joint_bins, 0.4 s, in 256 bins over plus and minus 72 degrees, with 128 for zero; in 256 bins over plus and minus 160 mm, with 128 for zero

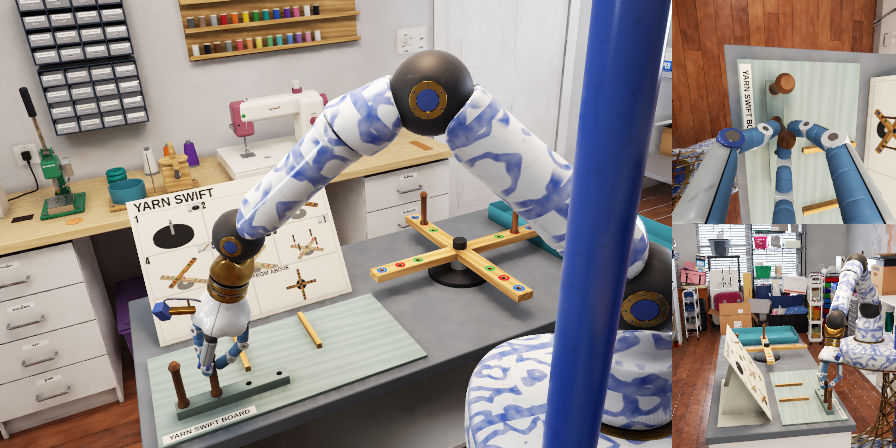R joints -63 40 4 92 -6 28 88, 303 547 92, 14 32 -94, 95 -31 4, 11, tips 0 -13 147, 11 7 147, -12 7 146. Torso joints 579. Base. Camera -421 426 641, 90 -13 -42, -18 -98 -8

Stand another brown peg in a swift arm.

128 120 128 129 129 135 129 0 128 132 126 123 125 125 133 125 125 128 128 128 128
